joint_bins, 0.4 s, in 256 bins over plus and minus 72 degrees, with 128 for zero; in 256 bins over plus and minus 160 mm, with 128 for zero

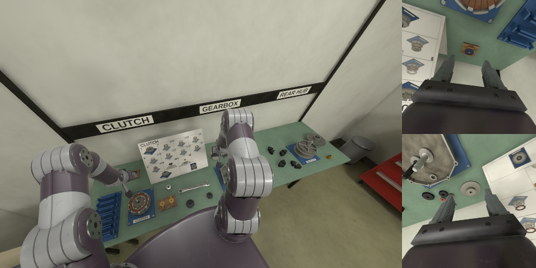R joints 28 15 55 91 -13 0 13, 411 -373 160, 29 -15 -94, 46 89 0, 69. L joints -3 44 16 106 0 -14 0, 526 167 148, 46 -2 -89, 5 100 0, 64. Torso joints 824. Base. Camera 12 -38 893, 62 -32 -72, -47 -88 0

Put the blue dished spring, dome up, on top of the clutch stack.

129 164 109 110 129 128 127 187 128 156 120 93 128 142 128 172 128 128 128 128
